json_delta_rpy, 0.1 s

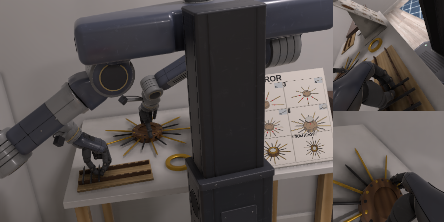R 542 83 831, 0 0 -100, 100 3 0, 96, tips 15 -17 120, 21 111 122, 4 111 123, -12 106 122, -28 102 104. L 303 287 829, 0 0 -100, 7 100 0, 2, tips 15 -39 124, 24 -55 125, 7 -55 125, -10 -40 63, -21 -39 56. Base. Camera -773 248 1479, 90 -17 -40, -22 -97 -9

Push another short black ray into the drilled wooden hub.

{"left": {"grip": 0.01, "ring": {"ring_x": 0.1, "ring_y": 0.1, "ring_z": -1.2}}}
